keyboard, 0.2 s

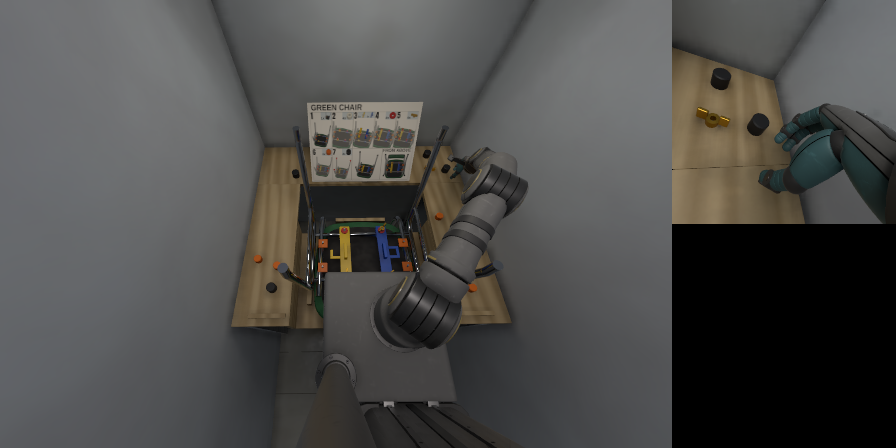R 475 696 601, -16 98 10, 60 1 80, 34, tips 13 16 104, 20 63 105, 5 63 105. Base. Head 0 62. Camera 913, 0 88 47, 100 0 0

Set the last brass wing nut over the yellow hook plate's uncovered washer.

> a23 f5 w33 i3 q1 j2
